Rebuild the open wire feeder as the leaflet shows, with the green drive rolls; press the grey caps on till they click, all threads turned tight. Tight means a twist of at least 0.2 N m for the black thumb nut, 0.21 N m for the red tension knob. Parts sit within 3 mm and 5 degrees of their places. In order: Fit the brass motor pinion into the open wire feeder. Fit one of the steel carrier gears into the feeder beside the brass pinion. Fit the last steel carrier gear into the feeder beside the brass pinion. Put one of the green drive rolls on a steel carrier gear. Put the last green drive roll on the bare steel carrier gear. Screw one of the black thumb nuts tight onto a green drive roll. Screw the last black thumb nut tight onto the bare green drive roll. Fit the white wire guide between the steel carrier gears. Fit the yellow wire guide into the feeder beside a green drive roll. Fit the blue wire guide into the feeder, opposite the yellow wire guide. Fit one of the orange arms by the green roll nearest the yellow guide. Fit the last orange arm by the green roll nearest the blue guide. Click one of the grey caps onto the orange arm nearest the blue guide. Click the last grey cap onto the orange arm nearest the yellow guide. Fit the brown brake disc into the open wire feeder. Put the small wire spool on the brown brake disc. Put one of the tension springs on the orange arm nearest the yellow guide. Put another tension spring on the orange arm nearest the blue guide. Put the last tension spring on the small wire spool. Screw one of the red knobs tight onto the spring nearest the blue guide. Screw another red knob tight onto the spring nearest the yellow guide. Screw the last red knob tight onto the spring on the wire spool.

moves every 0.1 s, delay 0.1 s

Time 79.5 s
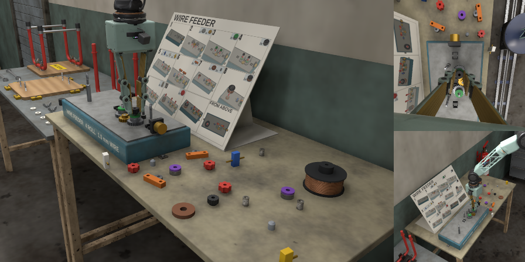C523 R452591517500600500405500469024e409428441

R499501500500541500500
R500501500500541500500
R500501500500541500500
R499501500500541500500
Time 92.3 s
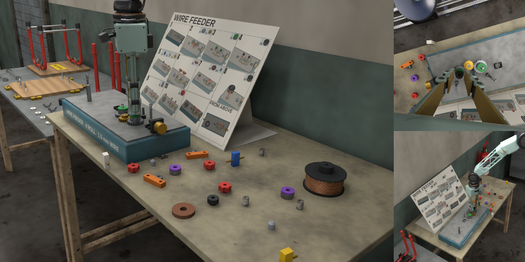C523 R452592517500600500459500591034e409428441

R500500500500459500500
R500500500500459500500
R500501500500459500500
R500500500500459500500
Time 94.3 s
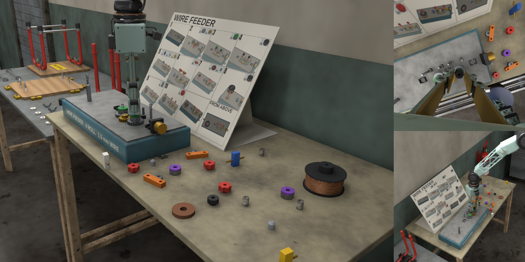C523 R452591517500600500533500405034e409428441

R500500500500459500500
R500500500500465500466
hold
R500500500500503500500
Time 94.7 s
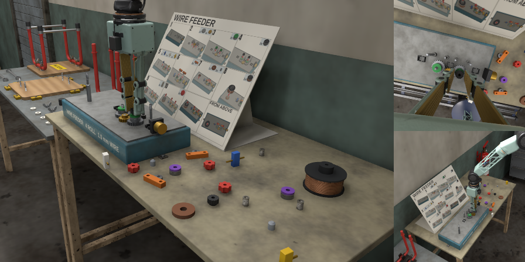C523 R452591517500600500572500430025e409428441

R500500500500523500500
R500500500500536500500
R500500500500542500500
R500500500500542500500
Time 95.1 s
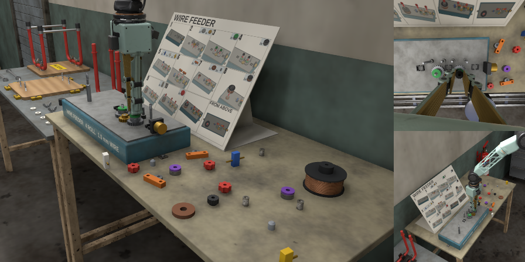C523 R452592517500600500534500406024e409428441

R499500500500541500500
R499500500500541500500
R500500500500541500500
R500500500500541500500
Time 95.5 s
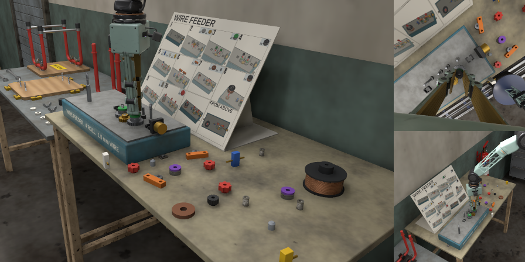C523 R452592517500600500474500403024e409428441

R500500500500541500500
R499500500500541500500
R499500500500542500500
R499500500500542500500
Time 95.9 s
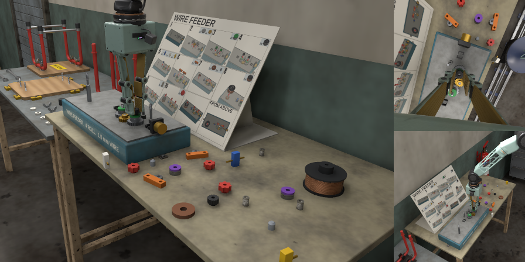C523 R452592517500600500418500442024e409428441

R500500500500541500500
R500500500500541500500
R500500500500541500500
R499500500500541500500
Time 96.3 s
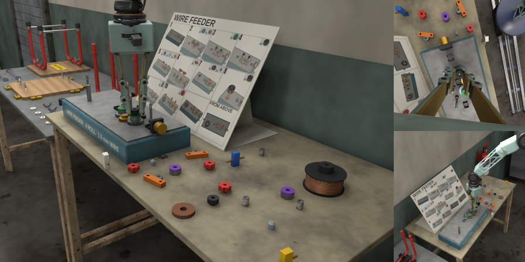C523 R452592517500600500400500492024e409428441

R499500500500541500500
R499500500500541500500
R499500500500541500500
R499500500500541500500
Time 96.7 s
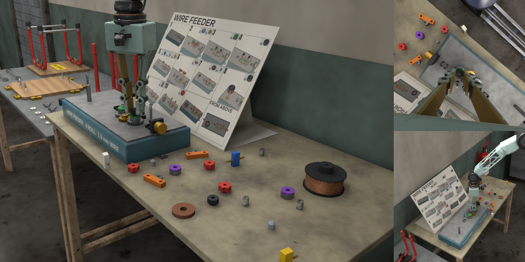C523 R452592517500600500414500550024e409428441

R499500500500541500500
R499500500500541500500
R499500500500541500500
R499500500500541500500
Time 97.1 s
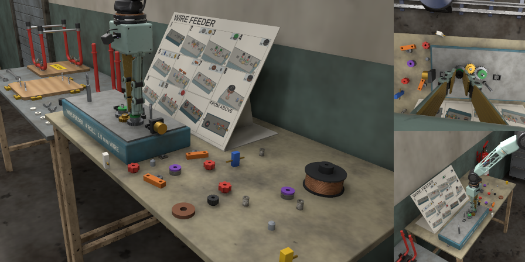C523 R452592517500600500458500591024e409428441

R499500500499541500500
R499500500499541500500
R499500501500542500500
R499500500500542500500
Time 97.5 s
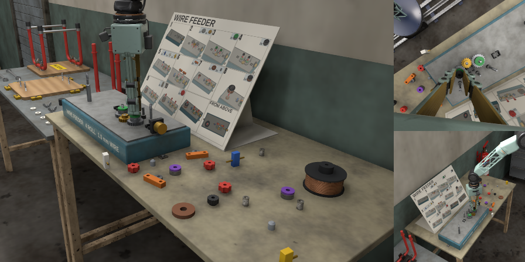C523 R452592517500600500518500598024e409428441

R499500500500541500500
R499500500500541500500
R499500501500541500500
R499500501500541500500
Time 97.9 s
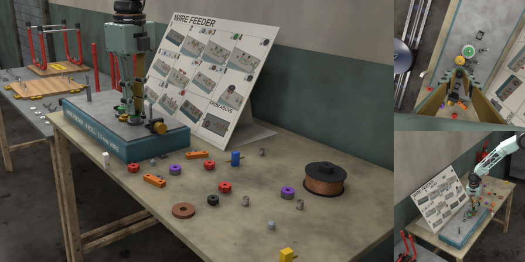C523 R452592517500600500577500564024e409428441

R499500500500541500500
R500500500500541500500
R500500500500541500500
R499500500500541500500
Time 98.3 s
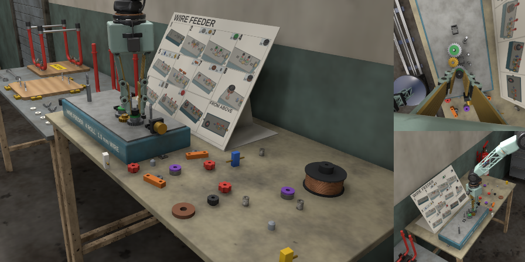C523 R452592517500600500599500516024e409428442

R499500501500541500500
R499500501500533500500
R500500500501517500500
hold
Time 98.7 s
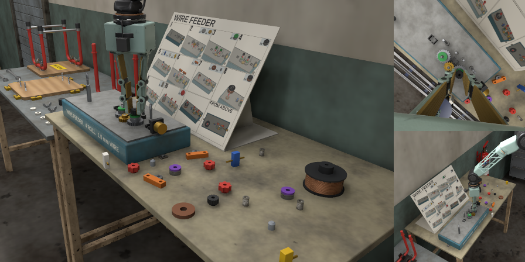C523 R452592517500600500596500471024e409428441

hold
R499500501499497500510
R499500501499492500500
R499500501500479500500
